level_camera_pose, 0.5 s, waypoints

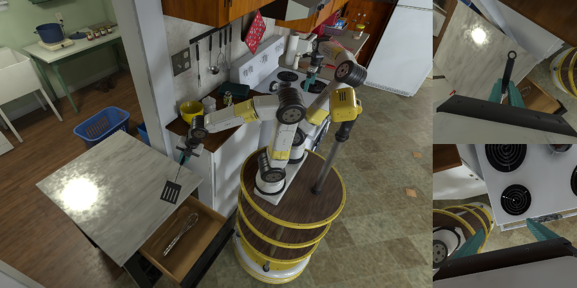R 589 804 1371, 0 100 0, 58 0 81, 110. L -166 859 783, -37 92 16, 91 39 -14, 17. Camera 1992, 0 69 72, 100 1 0
R647701593500600500558500581110 L459715446463592516591539486017

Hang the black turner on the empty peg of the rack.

R647701593500600500559500581110 L452672473445568549580559509000
